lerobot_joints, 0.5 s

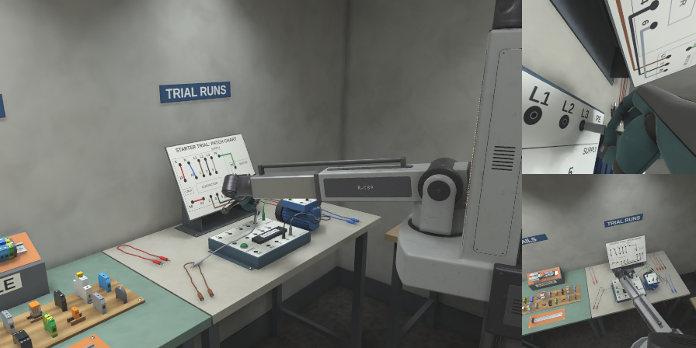R joints 4 81 219 -53 -84 39, 711 -205 81, -53 -42 -74, 64 -77 -2, 0, tips 17 42 101, 20 53 100, 7 33 71, -8 29 64, -17 30 57. Torso joints 705. Base. Camera 34 1213 667, 41 -88 -26, -91 -42 -1
{"j1.pos": 3.7, "j2.pos": 81.4, "j3.pos": 219.2, "j4.pos": -53.2, "j5.pos": -84.1, "j6.pos": 38.8, "grip.pos": 0, "thumb_x.pos": 17.3, "thumb_y.pos": 41.9, "thumb_z.pos": 100.9, "index_x.pos": 20.4, "index_y.pos": 53.0, "index_z.pos": 100.1, "middle_x.pos": 7.1, "middle_y.pos": 32.8, "middle_z.pos": 70.8, "ring_x.pos": -7.6, "ring_y.pos": 28.8, "ring_z.pos": 63.9, "little_x.pos": -17.3, "little_y.pos": 30.4, "little_z.pos": 57.1, "t1.pos": 704.6, "forward.pos": 0.0, "left.pos": 0.0, "turn_left.pos": 0.0}

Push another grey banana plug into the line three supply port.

{"j1.pos": 3.8, "j2.pos": 80.2, "j3.pos": 221.3, "j4.pos": -53.3, "j5.pos": -83.8, "j6.pos": 39.0, "grip.pos": 0, "thumb_x.pos": 19.5, "thumb_y.pos": 56.1, "thumb_z.pos": 93.7, "index_x.pos": 22.3, "index_y.pos": 40.8, "index_z.pos": 92.9, "middle_x.pos": 7.1, "middle_y.pos": 32.9, "middle_z.pos": 70.2, "ring_x.pos": -8.6, "ring_y.pos": 29.0, "ring_z.pos": 62.4, "little_x.pos": -16.3, "little_y.pos": 30.8, "little_z.pos": 57.8, "t1.pos": 703.3, "forward.pos": 0.1, "left.pos": -0.1, "turn_left.pos": 0.0}
